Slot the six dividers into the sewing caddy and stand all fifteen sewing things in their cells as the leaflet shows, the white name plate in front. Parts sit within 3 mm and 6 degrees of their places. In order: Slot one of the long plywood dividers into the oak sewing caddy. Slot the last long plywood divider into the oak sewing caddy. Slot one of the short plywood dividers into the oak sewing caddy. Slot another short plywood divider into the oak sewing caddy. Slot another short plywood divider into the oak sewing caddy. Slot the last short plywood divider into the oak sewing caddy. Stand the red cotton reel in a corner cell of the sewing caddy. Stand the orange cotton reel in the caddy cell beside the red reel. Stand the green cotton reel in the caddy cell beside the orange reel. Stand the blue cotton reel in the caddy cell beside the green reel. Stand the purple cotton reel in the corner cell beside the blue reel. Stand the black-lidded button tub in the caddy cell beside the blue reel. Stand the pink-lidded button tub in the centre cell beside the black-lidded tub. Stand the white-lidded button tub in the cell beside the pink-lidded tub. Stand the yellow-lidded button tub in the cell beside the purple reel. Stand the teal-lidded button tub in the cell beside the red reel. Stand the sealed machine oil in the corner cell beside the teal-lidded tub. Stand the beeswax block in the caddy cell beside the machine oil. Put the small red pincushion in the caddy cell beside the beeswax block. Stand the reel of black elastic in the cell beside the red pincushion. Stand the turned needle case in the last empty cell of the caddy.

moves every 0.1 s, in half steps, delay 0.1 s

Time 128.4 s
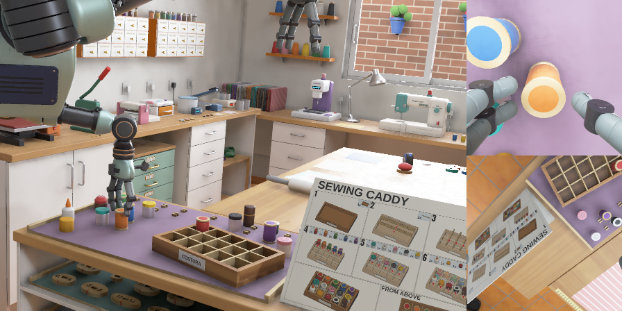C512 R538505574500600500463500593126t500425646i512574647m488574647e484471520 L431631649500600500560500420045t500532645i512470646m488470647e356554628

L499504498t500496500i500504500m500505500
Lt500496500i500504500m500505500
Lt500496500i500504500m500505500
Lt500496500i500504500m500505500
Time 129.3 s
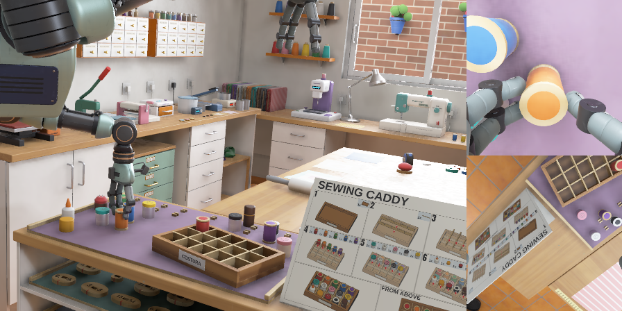C512 R538505574500600500463500593126t500425646i512574647m488574647e484471520 L431632649500600500560500420030t500525645i512477646m488478646e356555627

L521470489502504501500
L542472480502506501500
L563470473500514500500
L574468470500522500500
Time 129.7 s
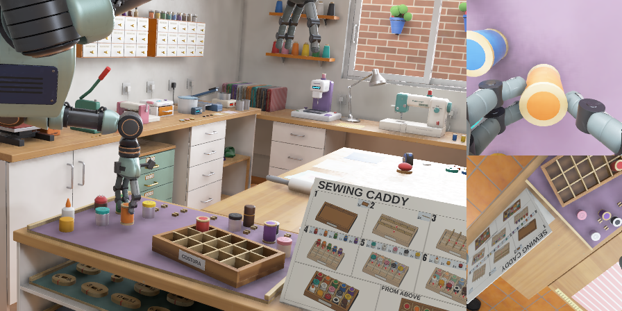C512 R538505574500600500463500593126t500425646i512574647m488574647e484471520 L439627646500600501556500417030t500524645i512477646m488478646e362560624

L581466466500530500500
L581466466500534500500
L581466466500534500500
L586464465500536500500
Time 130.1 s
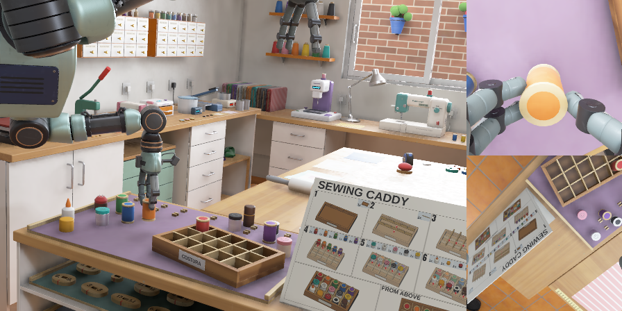C512 R538505574500600500463500593126t500425646i512574647m488574647e484471520 L453621640500600500539500408030t500524645i512477646m488478646e375569617

L591462462502538501500
L591462462502538501500
L593462460500538500500
L595464461501538498500
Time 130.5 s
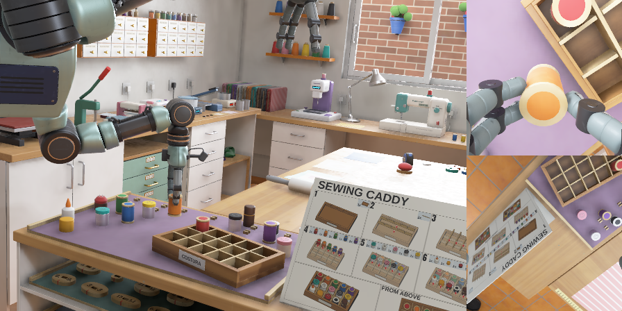C512 R538505574500600500463500593126t500425646i512574647m488574647e484471520 L472614633500600500514500401030t500524645i512477646m488478646e397575606

L599468460501534498500
L595478461500528500500
L581496466500518500500
L560516475
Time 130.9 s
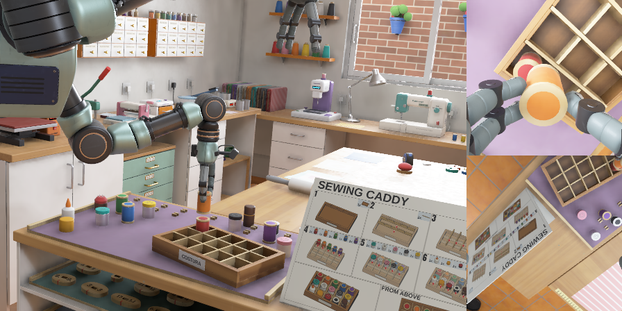C512 R538505574500600500463500593126t500425646i512574647m488574647e484471520 L494609625500600500490500400030t500524645i512477646m488478646e422571596

L536536483
L521548489
L508544494
L501532496
